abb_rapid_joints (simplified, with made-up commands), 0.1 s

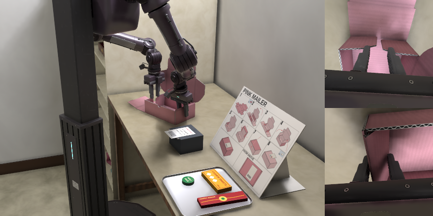R joints 18 22 -55 71 -32 -53 82, 423 -100 41, 18 1 -98, 0 100 1, 32. L joints 26 20 -51 67 -61 -52 11, 428 112 80, 0 0 -100, 100 -1 0, 33. Torso joints 945. Base. Camera -938 -1311 827, 65 65 -38, 71 -71 0
T_ROB_R: MoveAbsJ [17.8,21.7,-55.0,71.2,-31.9,-52.5,82.3], v10, fine, tool0;
T_ROB_R: g_MoveTo 31.5;
T_ROB_L: MoveAbsJ [26.4,20.2,-51.4,67.3,-61.0,-52.0,10.6], v10, fine, tool0;
T_ROB_L: g_MoveTo 32.6;
Set_torso [945.0];
Set_base [0.0,0.0,0.0];

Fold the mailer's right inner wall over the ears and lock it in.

T_ROB_R: MoveAbsJ [17.8,22.1,-54.3,71.1,-32.8,-52.5,82.2], v50, fine, tool0;
T_ROB_R: g_MoveTo 8.7;
T_ROB_L: MoveAbsJ [26.4,20.1,-51.8,66.3,-60.0,-51.5,9.9], v50, fine, tool0;
T_ROB_L: g_MoveTo 33.9;
Set_base [0.0,-0.1,0.0];
